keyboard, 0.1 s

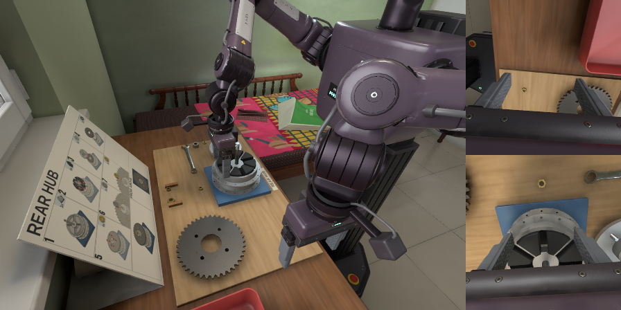R -24 450 537, 0 100 0, -33 0 94, 85. L 144 383 224, 0 100 0, -94 0 -35, 89. Base. Camera 552, 1 61 79, 100 -2 0

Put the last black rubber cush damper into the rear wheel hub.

R> z4
